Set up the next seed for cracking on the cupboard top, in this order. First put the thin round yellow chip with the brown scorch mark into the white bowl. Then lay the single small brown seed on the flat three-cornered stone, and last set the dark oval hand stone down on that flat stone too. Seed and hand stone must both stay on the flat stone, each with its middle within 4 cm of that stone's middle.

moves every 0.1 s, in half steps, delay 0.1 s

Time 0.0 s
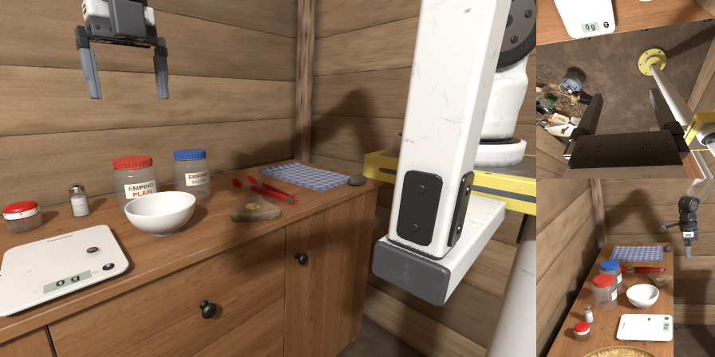C516 R456498338500600500577500564068

hold
R505506512
R513518526
R522530545
R530540562500500500495
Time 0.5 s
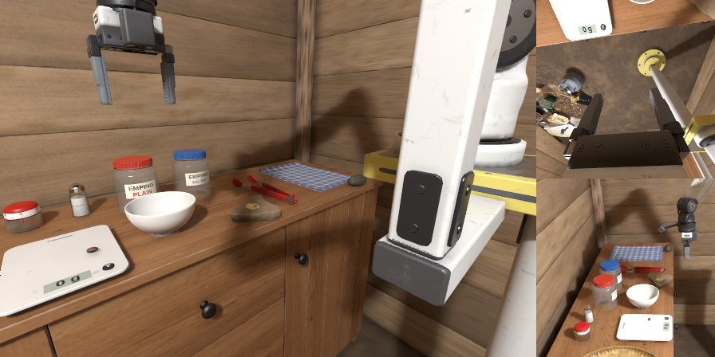C516 R459501344500600500577500564068

R535546574
R537550580500500500495
R540552583
R540554583
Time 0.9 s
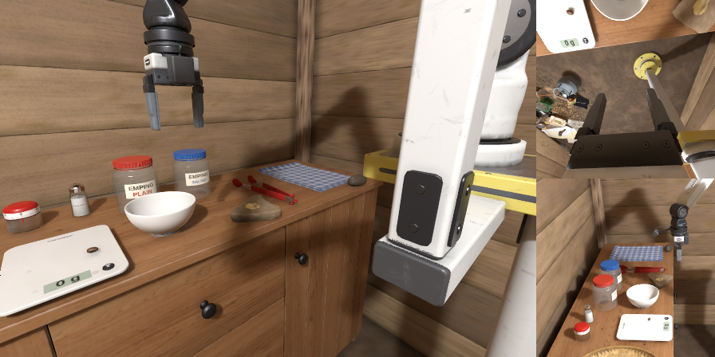C516 R467512360500600500577500564058

R540554583
R538552584500500500495
R540552583
R540552583
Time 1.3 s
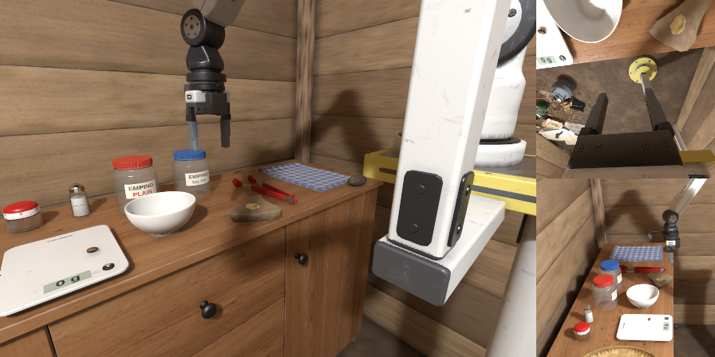C516 R475523378500600499577501564053

R538554584
R537552582503500500495
R539554581
R537558580
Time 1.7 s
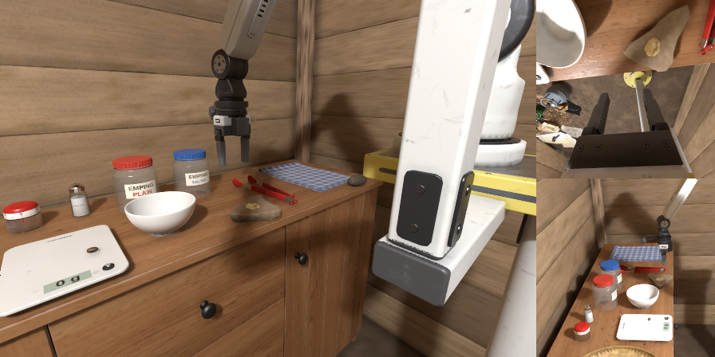C516 R482533393500600500577500564048

R532568568
R526576552
R518578535
R509572519
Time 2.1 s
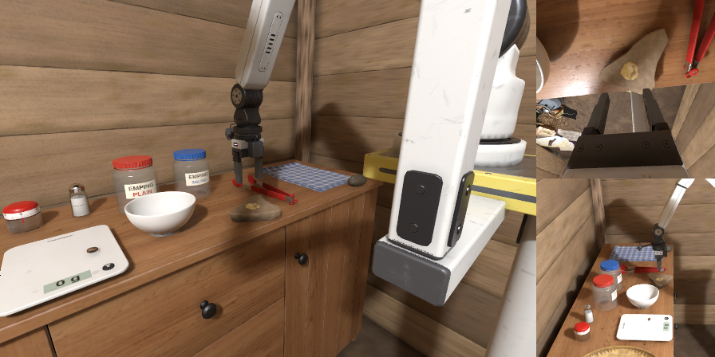C516 R489548407500600500577500564048

R502560509
R500546503
R500528500
hold
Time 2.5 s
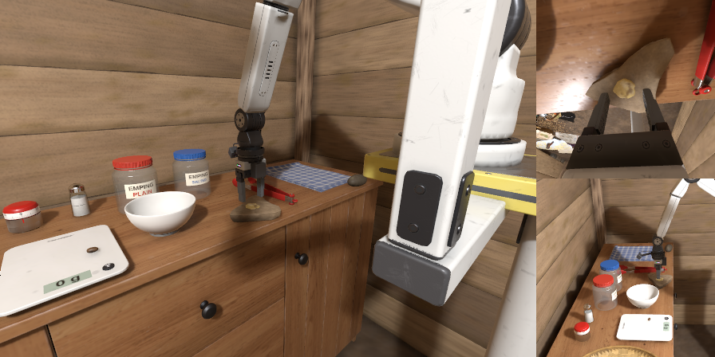C516 R489561408500600500577500564048

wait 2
R500500500
hold
R500504500
R499508499
